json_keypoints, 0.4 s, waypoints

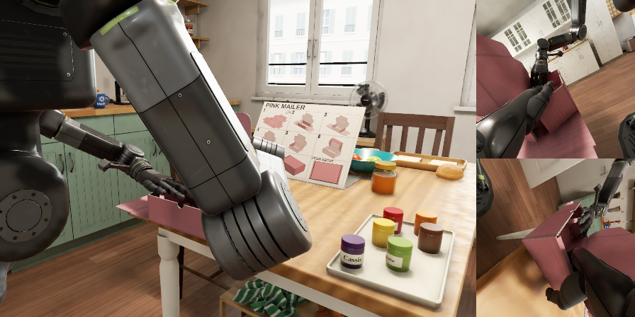R 452 -107 26, 55 -3 -84, -8 99 -9, 30, tips 15 24 124, 21 70 125, 4 70 125, -13 70 122, -28 72 109. L 389 124 1, -15 -47 -87, -9 88 -46, 27, tips 51 -105 74, 26 -140 101, 4 -154 101, -17 -145 98, -40 -123 85. Base. Camera -186 -553 353, 78 58 -22, 60 -80 1
{"right": {"points": [386.0, -103.2, 126.5, 453.4, -132.0, 28.2, 449.6, -82.0, 23.8], "thumb": [14.6, 24.5, 124.0], "index": [21.1, 70.1, 125.0], "middle": [3.6, 69.6, 124.8], "ring": [-13.0, 70.3, 121.6], "little": [-27.8, 72.1, 109.4]}, "left": {"points": [407.3, 180.4, 105.8, 387.3, 144.4, -9.3, 391.5, 103.2, 12.3], "thumb": [50.5, -105.2, 74.3], "index": [26.3, -140.3, 100.9], "middle": [4.2, -153.8, 101.5], "ring": [-17.5, -145.0, 97.9], "little": [-39.9, -123.2, 85.1]}, "base": [0.0, 0.0, 0.000]}

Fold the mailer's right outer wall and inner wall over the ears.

{"right": {"points": [386.9, -103.1, 126.9, 454.5, -133.0, 28.7, 450.4, -80.8, 24.1], "thumb": [14.7, 23.6, 124.0], "index": [20.2, 72.1, 125.1], "middle": [3.6, 70.3, 124.8], "ring": [-13.0, 70.9, 121.6], "little": [-27.9, 72.8, 109.4]}, "left": {"points": [407.2, 181.3, 102.4, 386.2, 145.2, -12.6, 390.6, 104.0, 9.1], "thumb": [50.3, -105.0, 75.0], "index": [26.5, -143.0, 97.3], "middle": [4.2, -153.2, 101.9], "ring": [-17.4, -144.3, 98.1], "little": [-40.8, -123.1, 85.2]}, "base": [0.0, -0.1, 0.000]}
